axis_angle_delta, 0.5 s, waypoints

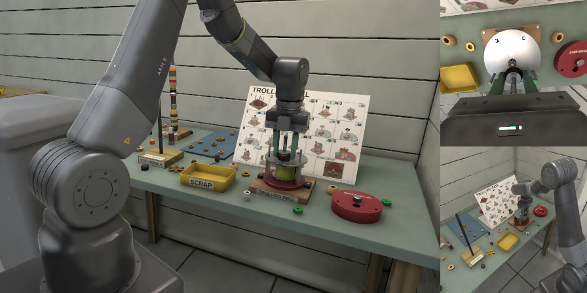R 599 -57 122, 0 0 -100, 28 -96 0, 38. Base. Camera -113 -454 417, 70 63 -33, 67 -74 2

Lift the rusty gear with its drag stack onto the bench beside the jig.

position: 0.0 0.0 1.4; rotation: -0.22 0.98 -0.04 0.4; gripper: 0.0
